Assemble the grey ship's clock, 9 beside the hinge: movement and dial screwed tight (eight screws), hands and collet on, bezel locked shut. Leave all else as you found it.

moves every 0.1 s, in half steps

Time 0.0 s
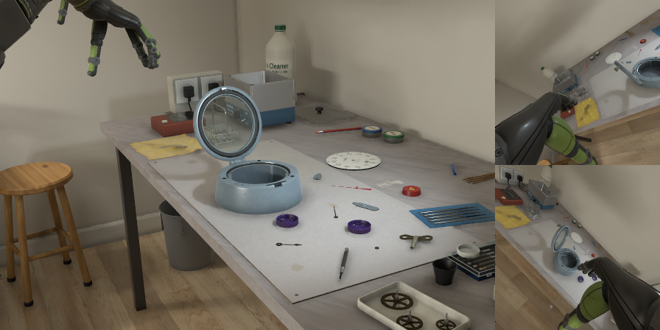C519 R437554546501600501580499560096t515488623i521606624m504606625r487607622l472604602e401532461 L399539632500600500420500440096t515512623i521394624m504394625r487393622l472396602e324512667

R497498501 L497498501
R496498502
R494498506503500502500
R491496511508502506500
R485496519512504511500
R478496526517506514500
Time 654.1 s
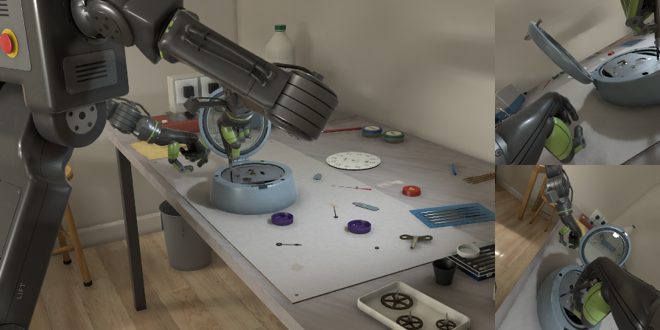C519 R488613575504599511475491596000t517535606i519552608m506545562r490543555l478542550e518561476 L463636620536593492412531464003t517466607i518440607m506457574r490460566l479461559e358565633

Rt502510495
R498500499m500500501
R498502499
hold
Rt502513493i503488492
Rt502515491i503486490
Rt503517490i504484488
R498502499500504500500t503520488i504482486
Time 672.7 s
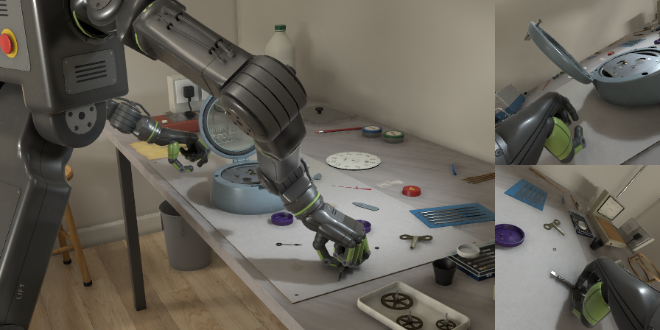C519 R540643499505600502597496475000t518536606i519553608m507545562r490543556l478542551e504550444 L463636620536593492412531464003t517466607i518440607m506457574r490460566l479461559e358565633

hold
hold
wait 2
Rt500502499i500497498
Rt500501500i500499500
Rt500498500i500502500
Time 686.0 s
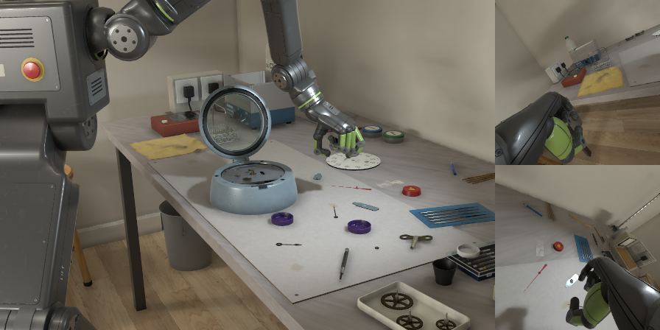C519 R547617579500600500594500467020t517523607i517571608m506544574r490540566l479539559e506501561 L374629669535593513446531422003t517466607i518440607m506457574r490460566l479461559e273568631

R506496466500504500500 B504504510
R507498471500504500500 B504504509
R506498477500504500500 B503503507
R504496483 B502503506
R502498487 B501502505
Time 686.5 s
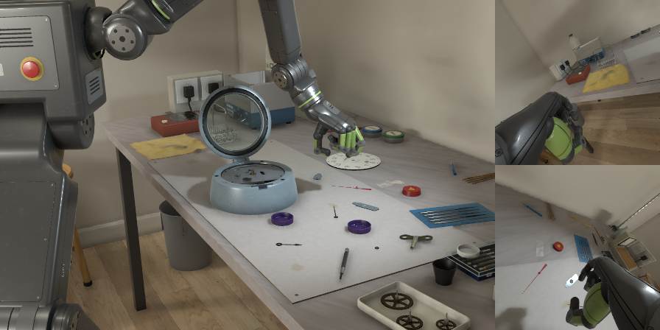C519 R547617579500600500594500467020t517523607i517571608m506544574r490540566l479539559e503500565 L370629670534593514448531420003t517466607i518440607m506457574r490460566l479461559e269568629

R499498490 B501501503
hold
hold
R500498500
hold
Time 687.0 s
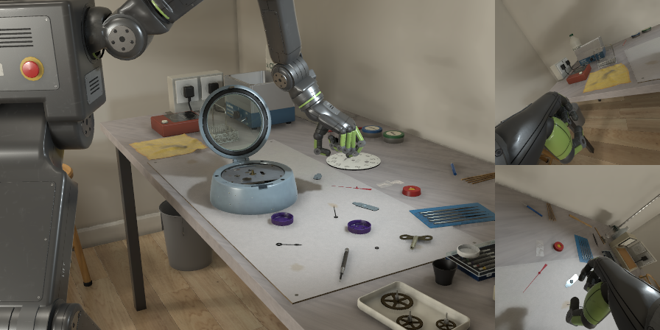C519 R547617579500600500594500467020t517523607i517571608m506544574r490540566l479539559e503500565 L369629670534593514449531420003t517466607i518440607m506457574r490460566l479461559e269568629

hold
R516500537500502500500
R535504577501504498500
R543506594502504501500
R543506594502504501500
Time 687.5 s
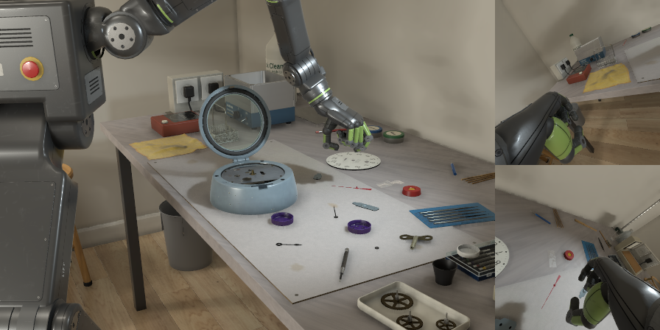C519 R555618595499600501593501464020t517523607i517571608m506544574r490540566l479539559e506504571 L369629670534593514449531420003t517466607i518440607m506457574r490460566l479461559e269568629

R542506593503504499500
R540504592503504499500
R541504590501504498500
R543506591501504498500
R539506586503504499500
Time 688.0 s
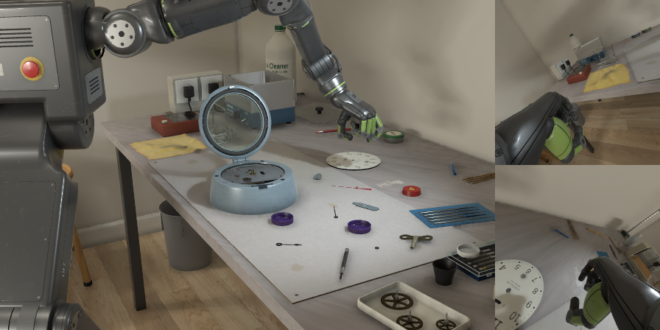C519 R566621620499600502592502461020t517523607i517571608m506544574r490540566l479539559e513523575 L369629670534593514449531420003t517466607i518440607m506457574r490460566l479461559e269568629

R538504580504504498500
R537502575504504498500e507666500
R536502572502504497500e488676528
R528516569501504498500e471644565
R517546554e468596573
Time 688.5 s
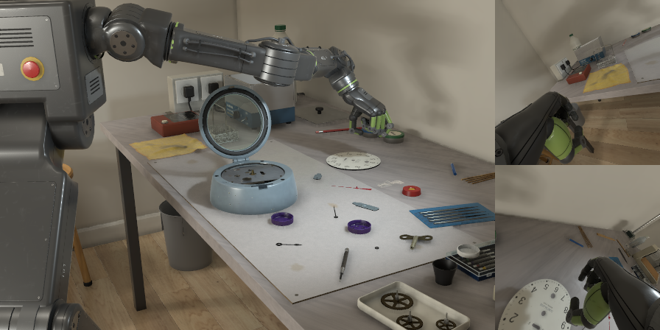C519 R576625638498600503590503456020t517523607i517571608m506544574r490540566l479539559e513563581 L369629670534593514449531420003t517466607i518440607m506457574r490460566l479461559e269568629

R509562533
R504538515
hold
R501494498502500497500
R500494500
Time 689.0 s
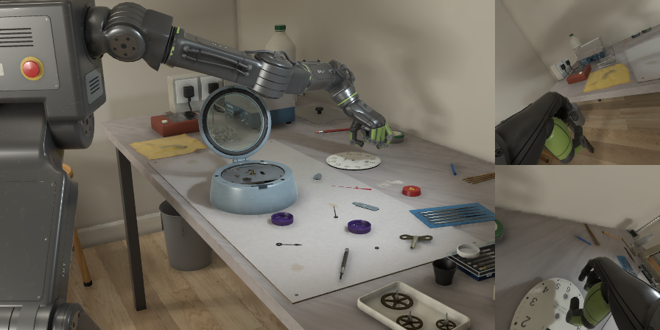C519 R577632641500600504590502457020t517523607i517571608m506544574r490540566l479539559e509570588 L369629670534593514449531420003t517466607i518440607m506457574r490460566l479461559e269568629

hold
hold
hold
hold
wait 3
R502508497
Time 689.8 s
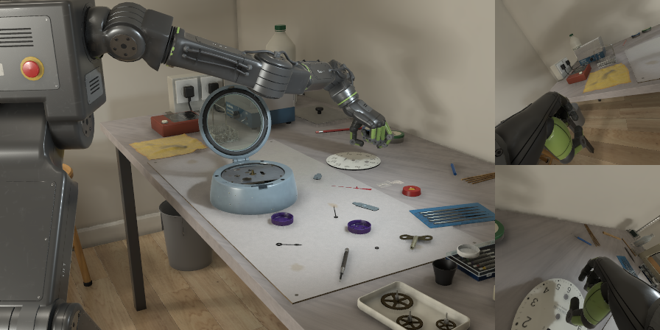C519 R577632641500600504590502457020t517523607i517571608m506544574r490540566l479539559e509570588 L369629670534593514449531420003t517466607i518440607m506457574r490460566l479461559e269568629

R506518494500502500500
R507524493
R509522494
R508522496500502500500
R508520496
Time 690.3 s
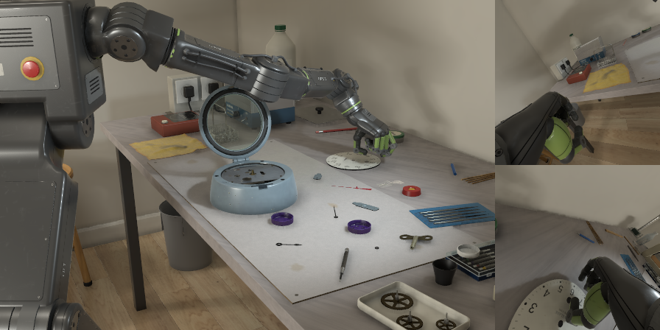C519 R580639640500600504589502455020t517523607i517571608m506544574r490540566l479539559e507573593 L369629670534593514449531420003t517466607i518440607m506457574r490460566l479461559e269568629

R502512497
hold
hold
hold
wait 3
R497494498
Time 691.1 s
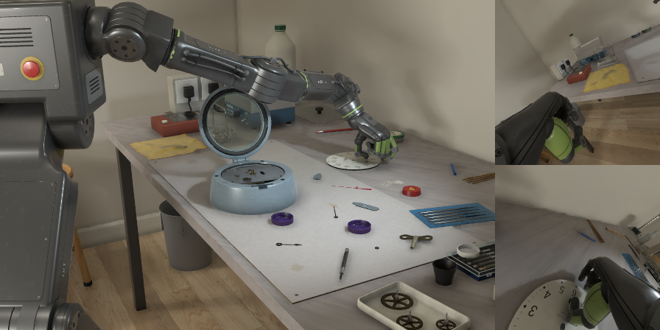C519 R580641640500600504589502455020t517523607i517571608m506544574r490540566l479539559e506574594 L369629670534593514449531420003t517466607i518440607m506457574r490460566l479461559e269568629

hold
hold
hold
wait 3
R498504499
R498508499
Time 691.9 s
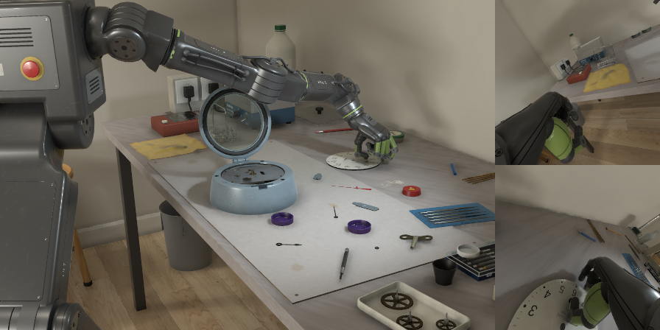C519 R580641640500600504589502455020t517523607i517571608m506544574r490540566l479539559e506574594 L369629670534593514449531420003t517466607i518440607m506457574r490460566l479461559e269568629

R498506499
hold
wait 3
R498498499
R498500499
R498502499
